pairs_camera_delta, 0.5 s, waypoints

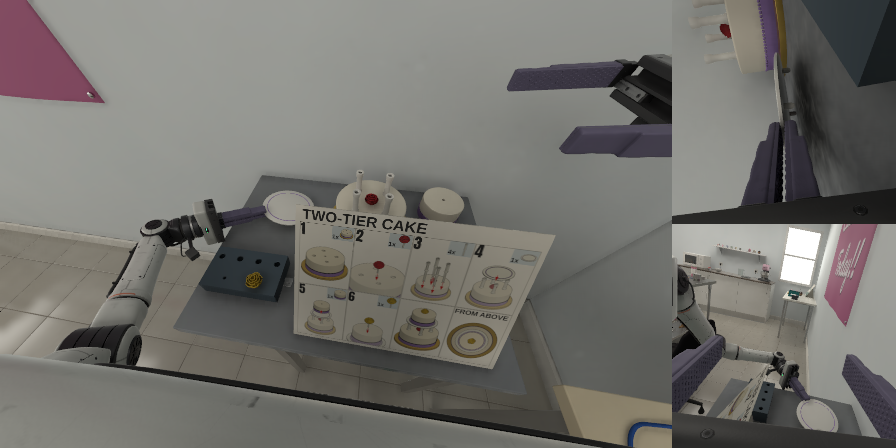R 241 -135 255, -99 -1 10, 7 -80 60, 128. L -224 -37 676, 88 -25 41, -14 68 72, 4. Base. Camera 548, 0 -63 -77

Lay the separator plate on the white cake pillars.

R: position x=+0 y=+0 z=+0 | L: position x=+22 y=-67 z=-81 rotation rx=+4.3 ry=+6.3 rz=-5.0 grip=-4 | base forward=+0 left=+0 turn_left=+0.0
